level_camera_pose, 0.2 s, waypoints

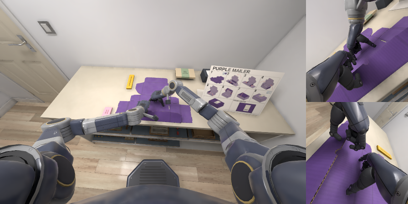R 23 641 451, 0 100 1, -97 0 22, 71, tips 16 -12 123, 14 106 123, 6 44 75, -10 40 66, -21 39 60. L -41 614 375, 5 98 19, -24 20 -95, 17, tips 15 -25 104, 17 -70 108, 6 -44 75, -10 -40 66, -22 -40 59. Base. Head 0 54. Camera 654, 0 81 59, 100 0 0
R506660363500600501403500522071t500500500i500500500m500500500r500500500l500500500 L490654344505598519476520405017t500500500i500500500m500500500r500500500l500500500 B500500500 E500500

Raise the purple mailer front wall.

R506665361500600500402500521057t501521504i506486504l500499501 L489654345504598519476520405015t500498502i500501500r499500500 E500499
